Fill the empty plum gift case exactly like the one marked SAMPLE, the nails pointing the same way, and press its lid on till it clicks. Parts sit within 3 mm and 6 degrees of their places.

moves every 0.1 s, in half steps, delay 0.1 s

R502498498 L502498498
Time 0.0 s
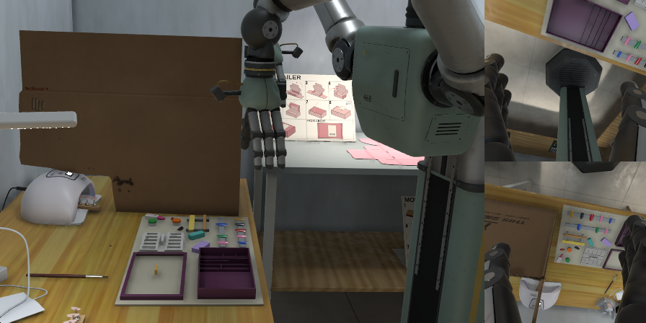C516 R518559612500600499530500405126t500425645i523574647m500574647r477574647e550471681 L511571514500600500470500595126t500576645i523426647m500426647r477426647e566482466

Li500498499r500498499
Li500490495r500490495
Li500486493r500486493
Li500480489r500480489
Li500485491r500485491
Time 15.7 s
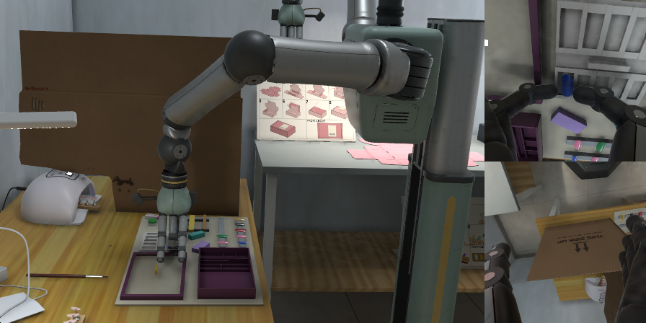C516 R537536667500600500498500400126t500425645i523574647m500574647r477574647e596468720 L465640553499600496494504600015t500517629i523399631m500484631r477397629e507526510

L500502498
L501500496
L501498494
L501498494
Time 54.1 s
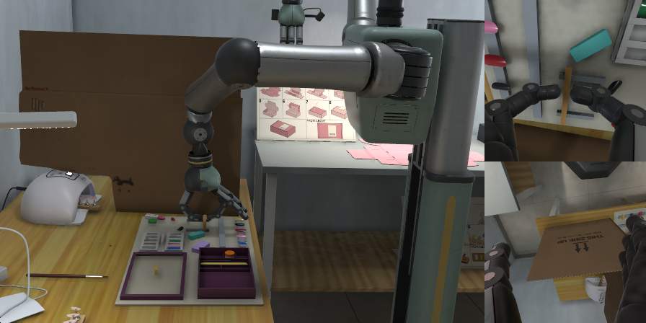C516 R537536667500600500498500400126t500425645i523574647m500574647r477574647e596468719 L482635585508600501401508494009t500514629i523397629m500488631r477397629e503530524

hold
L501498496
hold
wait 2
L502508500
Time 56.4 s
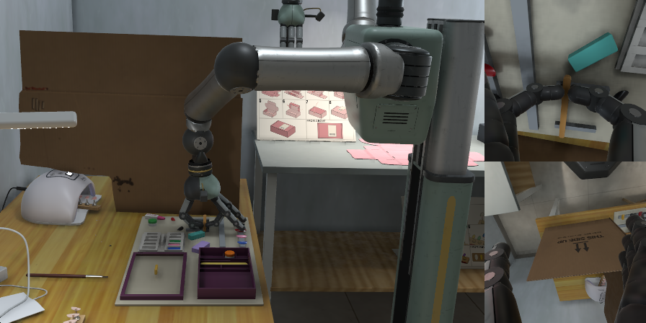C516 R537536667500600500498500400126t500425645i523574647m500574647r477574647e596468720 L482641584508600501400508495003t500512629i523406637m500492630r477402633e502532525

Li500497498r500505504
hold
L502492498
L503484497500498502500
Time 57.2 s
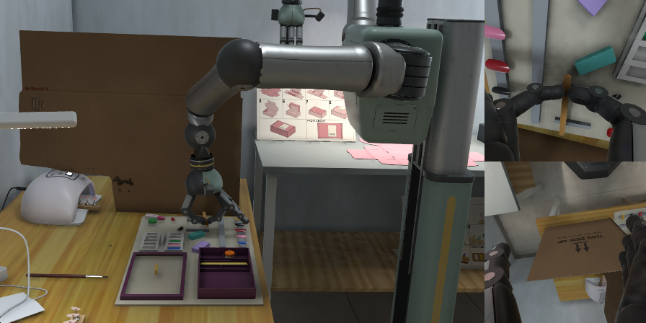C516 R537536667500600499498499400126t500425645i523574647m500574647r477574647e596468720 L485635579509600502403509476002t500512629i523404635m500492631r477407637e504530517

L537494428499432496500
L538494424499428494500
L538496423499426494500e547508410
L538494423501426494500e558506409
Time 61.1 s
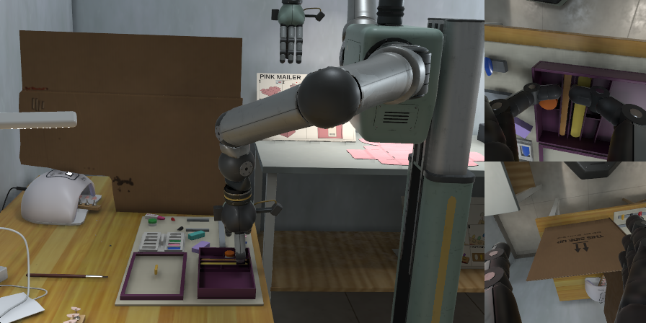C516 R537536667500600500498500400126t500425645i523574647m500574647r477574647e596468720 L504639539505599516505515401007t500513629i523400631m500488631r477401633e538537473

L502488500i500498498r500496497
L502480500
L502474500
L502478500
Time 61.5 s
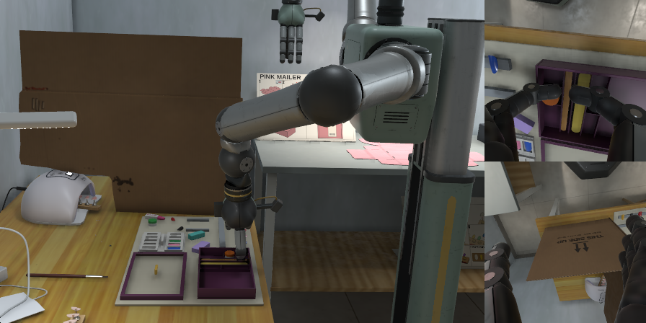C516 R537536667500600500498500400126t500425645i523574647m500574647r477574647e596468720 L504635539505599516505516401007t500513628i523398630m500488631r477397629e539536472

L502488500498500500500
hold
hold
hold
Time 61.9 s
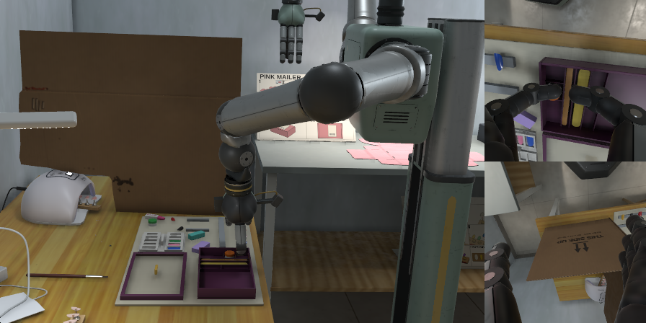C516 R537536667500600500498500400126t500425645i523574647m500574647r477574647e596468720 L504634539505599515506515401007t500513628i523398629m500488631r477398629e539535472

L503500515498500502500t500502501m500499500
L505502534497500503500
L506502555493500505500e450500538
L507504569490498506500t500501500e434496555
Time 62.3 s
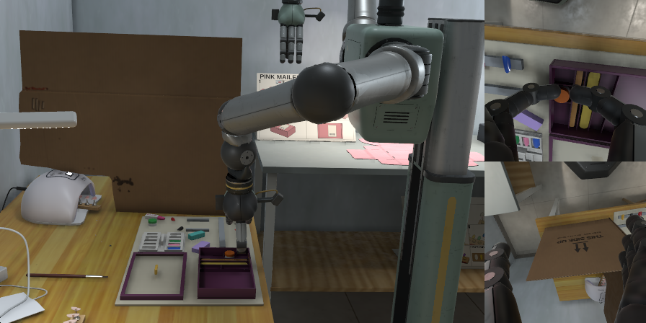C516 R537536667500600500498500400126t500425645i523574647m500574647r477574647e596468720 L505635545504599512505512401009t500514629i523398629m500487631r477398629e533535476

L507504579490498506500
L507504576490500506500
L507502561493500505500
L505500540495498503500
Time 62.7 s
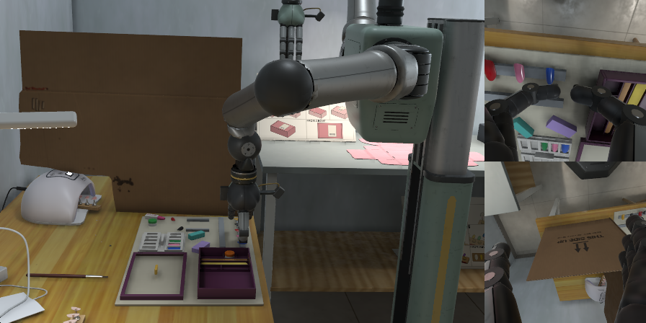C516 R537536667500600500498500400126t500425645i523574647m500574647r477574647e596468720 L506636561500600506506506400010t500515629i523398629m500487631r477398629e519536491

L503500521
L503500507500500502500
hold
hold
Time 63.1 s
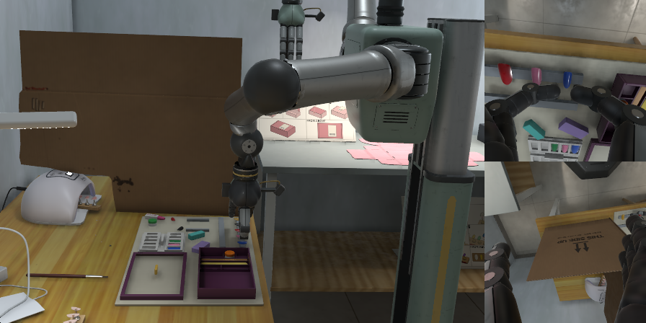C516 R537536667500600500498500400126t500425645i523574647m500574647r477574647e596468720 L506636564499600504507504400010t500515629i523398629m500487631r477398629e517537494

hold
hold
L500508500
L500516500500502500500
L502520498
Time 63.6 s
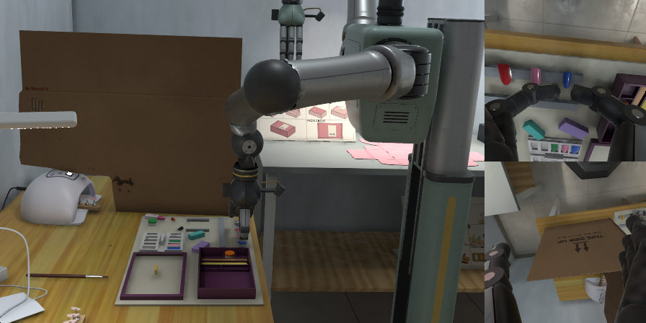C516 R537536667500600500498500400126t500425645i523574647m500574647r477574647e596468720 L506637564499600504506504400010t500515629i523398629m500487631r477398629e516538494

L502520498
L502516500
L502510500
hold
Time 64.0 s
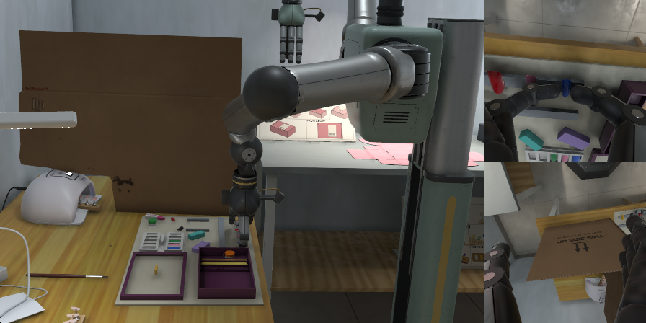C516 R537536667500600500498500400126t500425645i523574647m500574647r477574647e596468720 L506641564499600504506504400010t500515629i523398629m500487631r477398629e516540494

hold
Lt500499501m500502500
L502502500t500496501m500505500
hold
Lt500496501m500505500
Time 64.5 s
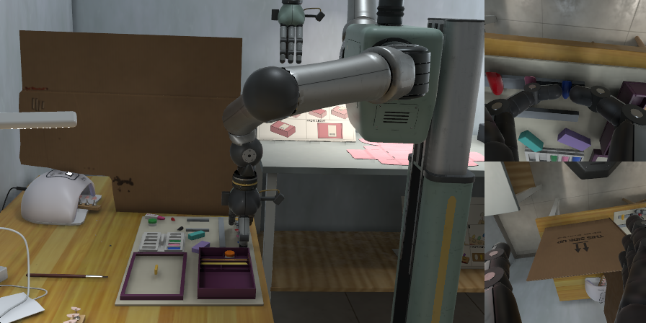C516 R537536667500600500498500400126t500425645i523574647m500574647r477574647e596468720 L506641564499600504506504400004t500512628i523398629m500491631r477398629e516540494

Lt500501501m500501500
Lt500500499i500502502m500503498r500501501
Li500506505r500503503
Lt500499499m500504498r500505504
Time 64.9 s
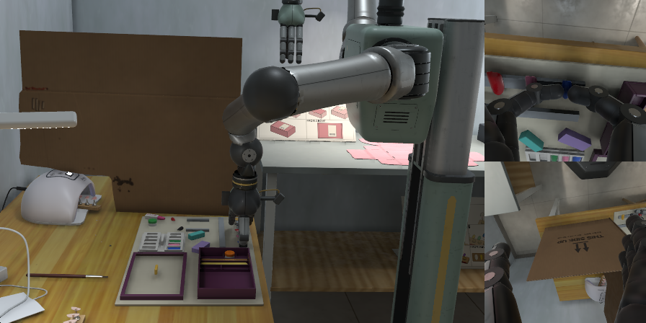C516 R537536667500600500498500400126t500425645i523574647m500574647r477574647e596468720 L506641564499600504506504400003t500512628i523399631m500491631r477398630e516540494

hold
Li500504503r500503503
Li500505503m500503499r500505503
L502500498
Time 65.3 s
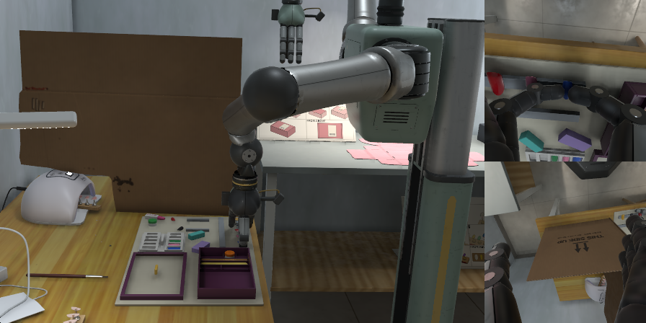C516 R537536667500600500498500400126t500425645i523574647m500574647r477574647e596468720 L506641564499600504506505400003t500512628i523405636m500492630r477404634e516540494

L502494498i500504502r500504503
L500484498r500503502
L487476501t500498500i500501501
L468472505
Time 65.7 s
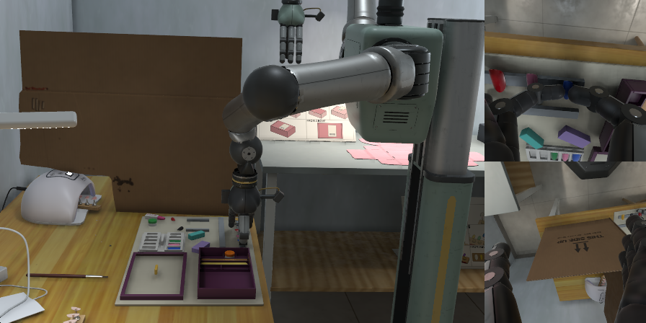C516 R537536667500600500498500400126t500425645i523574647m500574647r477574647e596468720 L505639564499600504506505400002t500512628i523409638m500492631r477409638e516539494

L446480510e484482523
L429490515e478486534
L414494515e477490536
L410496517500500500500
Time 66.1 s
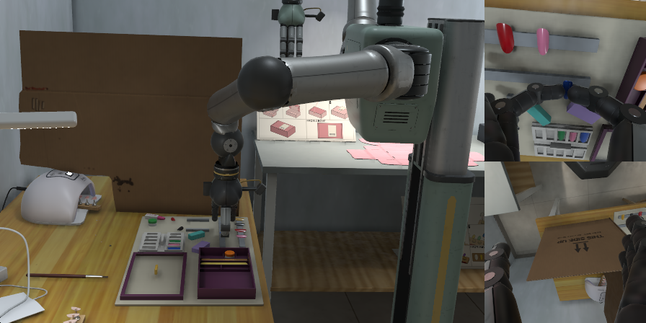C516 R537536667500600500498500400126t500425645i523574647m500574647r477574647e596468720 L490636566499600504506504400002t500512629i523409638m500492631r477409638e512535500

L410498517
L410498517
L408498516
L410500517
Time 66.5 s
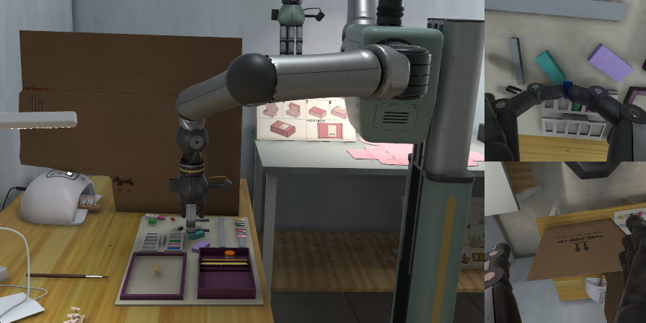C516 R537536667500600500498500400126t500425645i523574647m500574647r477574647e596468720 L469636570500600504506504400002t500512629i523409638m500492631r477409638e507535510

L414502515e477498565
L423500513
L441498509
L459500507
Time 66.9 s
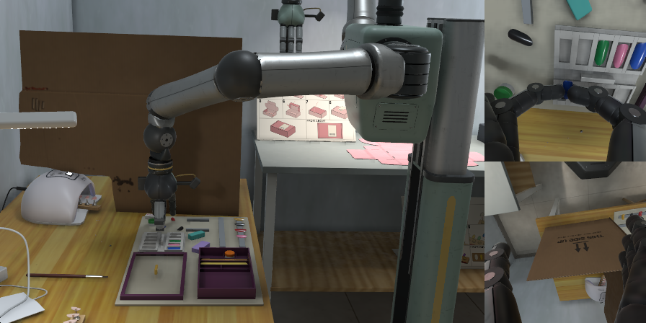C516 R537536667500600500498500400126t500425645i523574647m500574647r477574647e596468720 L453636573500600504506504400002t500511629i523409638m500492631r477409638e503536523

L479500503
hold
L502498498
hold
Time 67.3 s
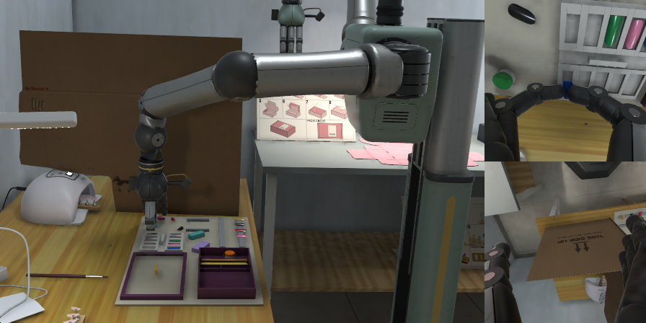C516 R537536667500600500498500400126t500425645i523574647m500574647r477574647e596468720 L450637573499600504505504400002t500511629i523409638m500492631r477409638e502536526

hold
L500506498
L500512498502498500500
L502516498
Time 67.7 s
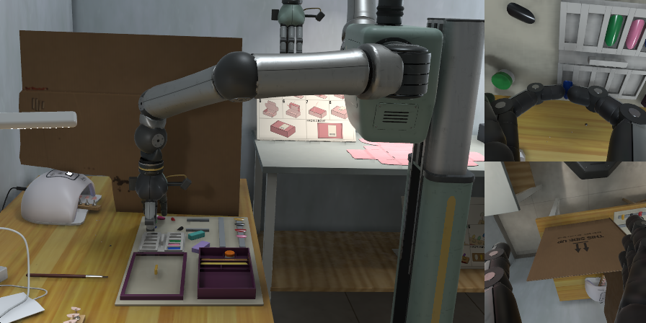C516 R537536667500600500498500400126t500425645i523574647m500574647r477574647e596468720 L449638573499600505506505400002t500511629i523409638m500492631r477409638e502537526

L502514498
L502512498
L502506498
L502502500
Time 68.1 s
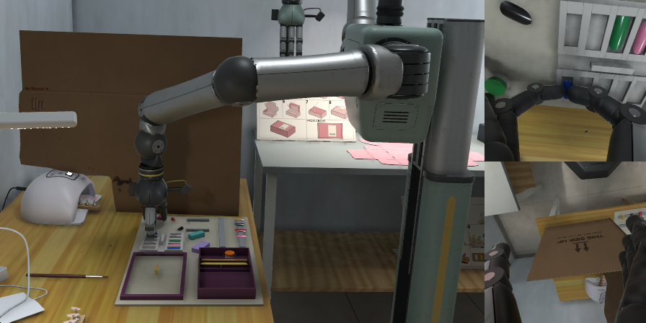C516 R537536667500600500498500400126t500425645i523574647m500574647r477574647e596468720 L449641573499600505506505400002t500511629i523409638m500492631r477409638e502539526

hold
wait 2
Lm500502499
Lt500501500m500500501
Lm500499500
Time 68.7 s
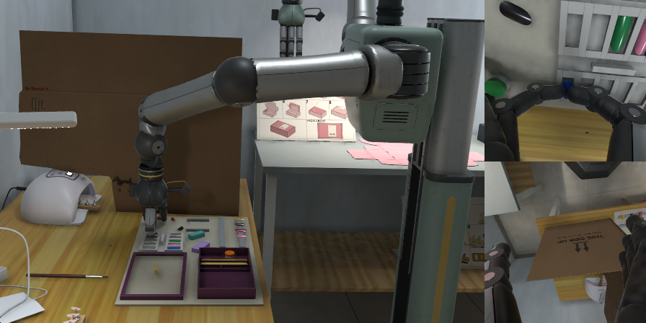C516 R537536667500600500498500400126t500425645i523574647m500574647r477574647e596468720 L449641573499600505506505400002t500511629i523409638m500492631r477409638e502539526

hold
Lt500502500m500498500
Lt500503500i500497498m500496500r500497498
Lt500502500i500494496r500494496
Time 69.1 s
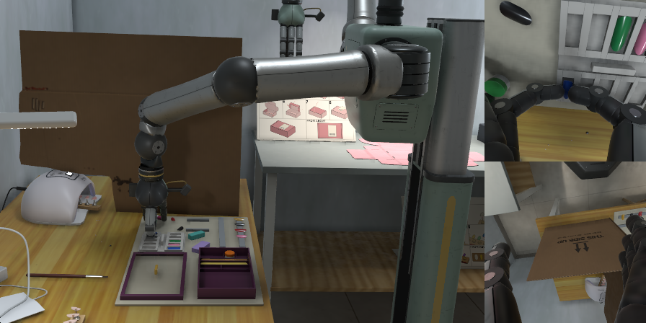C516 R537536667500600500498500400126t500425645i523574647m500574647r477574647e596468720 L449641573499600505506505400004t500513629i523409638m500491631r477409638e502539526

Li500493495r500493495
hold
hold
L502494498i500497498r500497498
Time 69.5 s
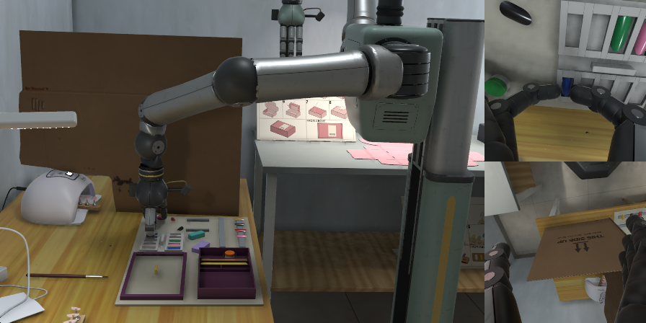C516 R537536667500600500498500400126t500425645i523574647m500574647r477574647e596468720 L449641573499600505506505400009t500514629i523403634m500488631r477403634e502539526

L502486498i500496497r500496497
L500480498
L502474498i500498498r500498498
L502478498r500498498
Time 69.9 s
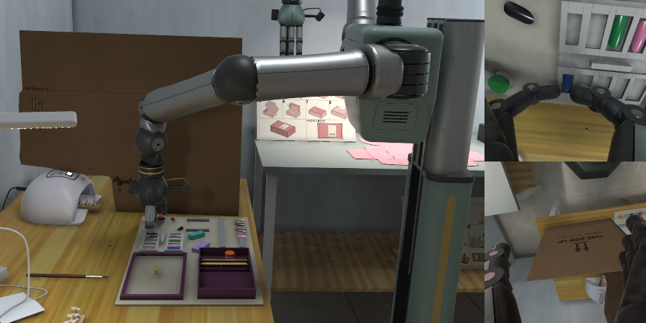C516 R537536667500600500498500400126t500425645i523574647m500574647r477574647e596468720 L449638573499600505506505400009t500514629i523399630m500488631r477399631e502537525

Li500499499
L502496498i500497497
hold
hold
L501498504500514500500t500503500m500497499
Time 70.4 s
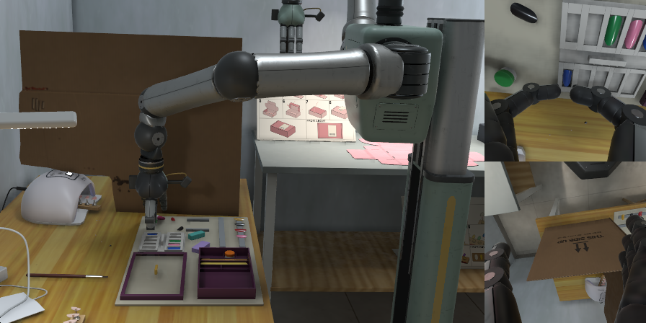C516 R537536667500600500498500400126t500425645i523574647m500574647r477574647e596468720 L449636573499600505506505400009t500514629i523400631m500488631r477398629e502536525

L499498512500528500500t500507500m500493499
L499498524500546500500m500493500
L499498533498560500500
L498496534498568500500e491484555
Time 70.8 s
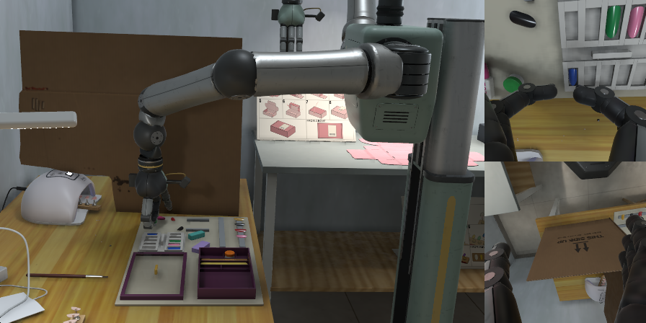C516 R537536667500600500498500400126t500425645i523574647m500574647r477574647e596468720 L449636577500600505480505402020t500520629i523400631m500482630r477397629e501535531

L495496538500574502500e493478556
L495494538500578502500e495482556
L498496536500576500500
L498496536500572500500
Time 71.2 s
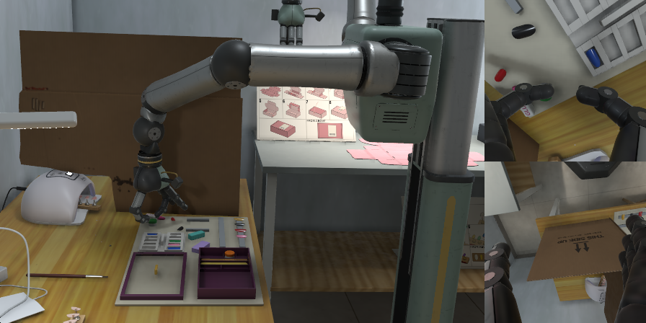C516 R537536667500600500498500400126t500425645i523574647m500574647r477574647e596468720 L448635585502600503431503428023t500521628i523400631m500481631r477397629e500531543

L496496534500564500500
L499496524500550500500
L500498516500536502500
L503498507502518502500
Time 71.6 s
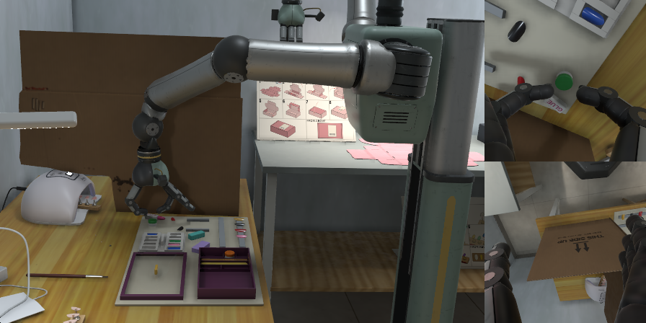C516 R537536667500600500498500400126t500425645i523574647m500574647r477574647e596468720 L447635592503600501407503464023t500521628i523400631m500481631r477397629e500529551

L502498500
L500498498500500500500
hold
hold
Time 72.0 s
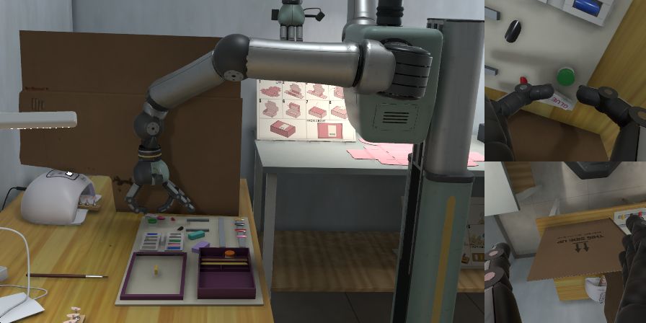C516 R537536667500600500498500400126t500425645i523574647m500574647r477574647e596468720 L447635593503600501405503469023t500521628i523400631m500481631r477397629e500529552

hold
hold
L503498495
hold
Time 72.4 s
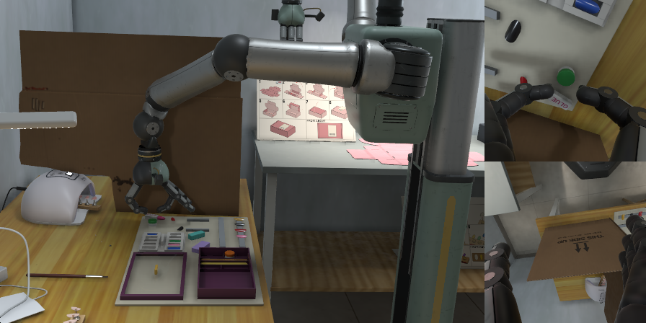C516 R537536667500600500498500400126t500425645i523574647m500574647r477574647e596468720 L447635593503600501405503469023t500521628i523400631m500481631r477397629e500529551

hold
hold
L504508499502500500500
L504518499
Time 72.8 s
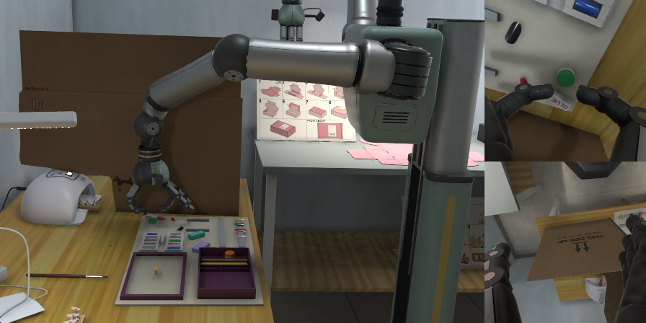C516 R537536667500600500498500400126t500425645i523574647m500574647r477574647e596468720 L447635593503600502405503469023t500521628i523400631m500481631r477397629e500529551

L502522498
L502518500
L502514498
L502510498
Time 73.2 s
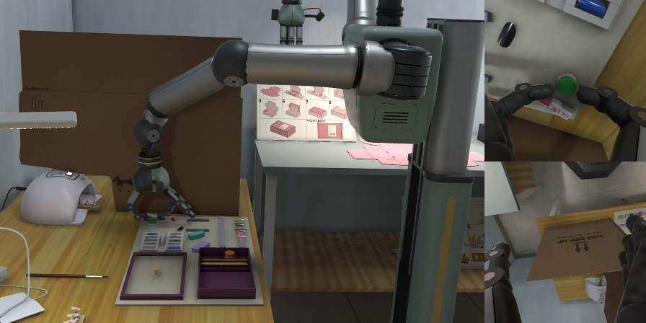C516 R537536667500600500498500400126t500425645i523574647m500574647r477574647e596468720 L447640593503600502405503469023t500521628i523400631m500481631r477397629e500533552

hold
hold
Lt500497500i500498498m500502500
Lt500494500m500505500
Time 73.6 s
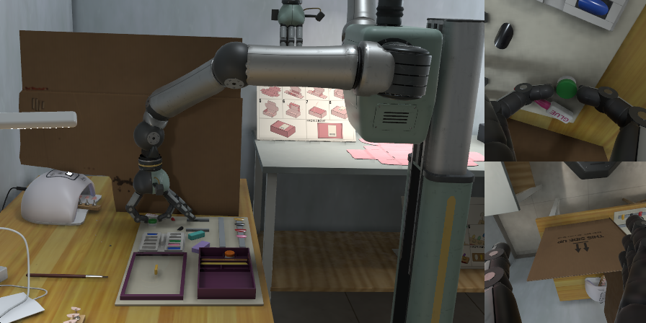C516 R537536667500600500498500400126t500425645i523574647m500574647r477574647e596468720 L447641593503600502405503469022t500521628i523400631m500481631r477397629e500533552

hold
Lm500505500
Lt500500499m500503498r500501501
Li500500499r500505504
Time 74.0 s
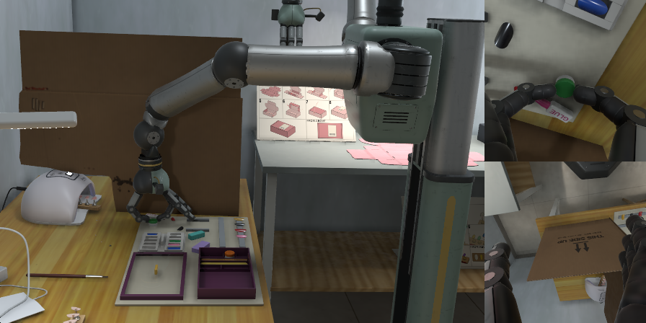C516 R537536667500600500498500400126t500425645i523574647m500574647r477574647e596468720 L447640593502600502405503469017t500518629i523400632m500483631r477398629e500533552

Li500501501r500506505
Lt500498499i500502501m500503499r500506505
Li500501500r500506504
Li500501500r500506504
